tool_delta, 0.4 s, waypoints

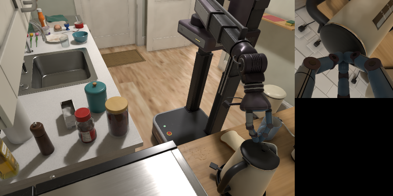R 378 506 422, 8 76 -65, 82 32 47, 0, tips 0 -9 147, 6 3 147, -6 3 147. Camera 744, 2 63 77, 100 -2 0

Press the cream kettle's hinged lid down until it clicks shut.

R502503503499503500500t500504498i494497497m505497496
